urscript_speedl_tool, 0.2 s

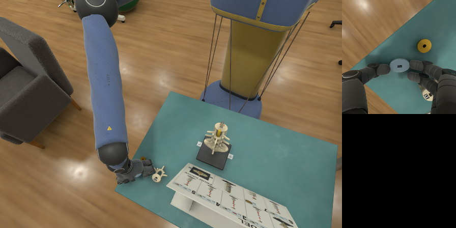R -253 868 168, 0 100 0, 92 -1 40, 40, tips 0 -31 159, 15 32 160, -15 31 160. Base. Camera 871, -10 87 49, 99 11 0

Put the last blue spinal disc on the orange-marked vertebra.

speedl(in_tool([0.000, 0.000, 0.000, 0.00, 0.00, 0.00]), a=5)
rq_move(190)
set_thumb([0.000, -0.032, 0.004])
set_index([0.000, 0.010, 0.005])
set_middle([0.000, -0.015, 0.002])
set_base([0.000, 0.000, 0.00])
